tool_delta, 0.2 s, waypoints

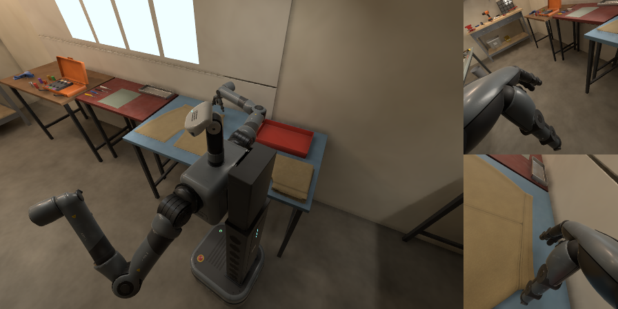R -95 864 1406, -1 100 -1, -63 0 77, 96, tips 17 -13 122, 29 106 123, 6 107 125, -18 107 121. L -622 770 465, 17 95 26, 82 2 -58, 96, tips 17 13 122, 29 -106 123, 6 -107 125, -18 -107 121. Base. Camera 965, 1 70 71, 100 -1 0

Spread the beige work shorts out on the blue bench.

R500500500500500500500t500500500i500500500m500500500r500500500 L561460520498515504500 B500500500
